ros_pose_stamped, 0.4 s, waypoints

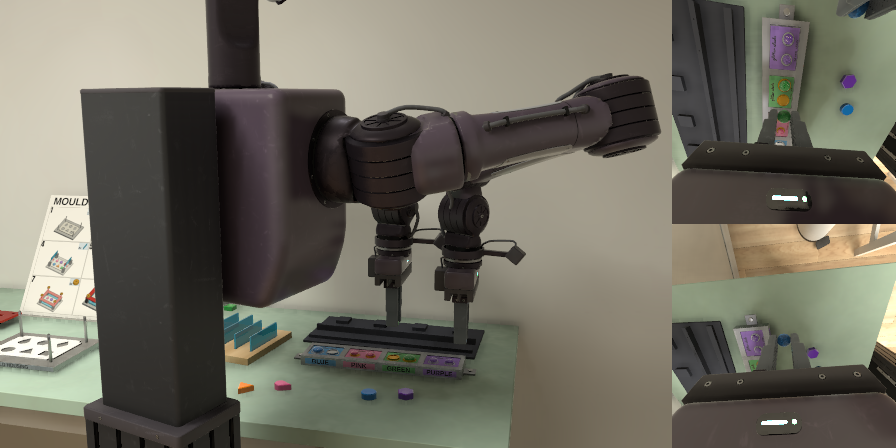R 378 -211 97, 0 0 -100, -97 -26 0, 19. L 405 -70 97, 0 0 -100, -97 -25 0, 19. Base. Camera -706 -617 497, 84 51 -18, 51 -86 -1
right_pose: {position: {x: 0.3781, y: -0.2107, z: 0.0970}, orientation: {x: -0.794, y: 0.608, z: -0.001, w: 0.002}}
right_gripper: {position: 0.0186}
left_pose: {position: {x: 0.4046, y: -0.0704, z: 0.0970}, orientation: {x: 0.792, y: -0.611, z: 0.000, w: 0.002}}
left_gripper: {position: 0.0188}
base: {forward: 0.0000, left: 0.0000, turn_left: 0.000}

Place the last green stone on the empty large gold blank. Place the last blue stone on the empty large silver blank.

right_pose: {position: {x: 0.3785, y: -0.2105, z: 0.0975}, orientation: {x: -0.794, y: 0.608, z: -0.001, w: 0.003}}
right_gripper: {position: 0.0160}
left_pose: {position: {x: 0.4049, y: -0.0706, z: 0.0893}, orientation: {x: 0.792, y: -0.611, z: 0.000, w: 0.001}}
left_gripper: {position: 0.0160}
base: {forward: 0.0000, left: -0.0001, turn_left: 0.000}
